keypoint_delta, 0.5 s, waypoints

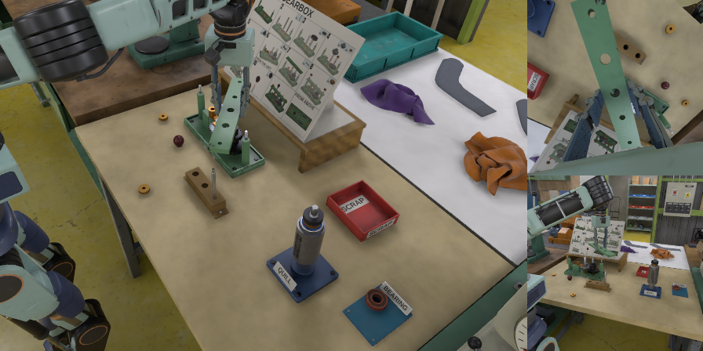R -49 582 802, 0 100 -1, -99 0 13, 45. Base. Camera 826, 3 71 70, 100 -5 0

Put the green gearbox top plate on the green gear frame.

R471546618486501537519501465
